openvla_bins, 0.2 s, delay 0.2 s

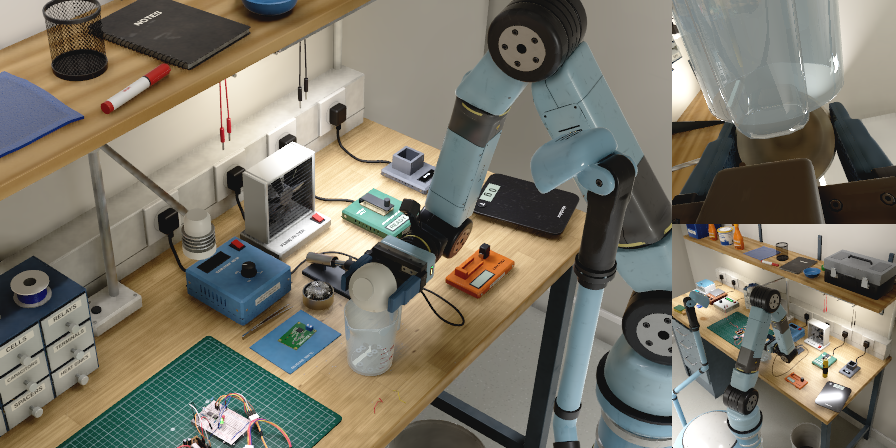R 55 107 1727, -58 44 -69, 82 36 -46, 79. Camera 1278, 1 -80 -60

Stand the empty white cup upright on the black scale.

139 117 138 149 138 115 197
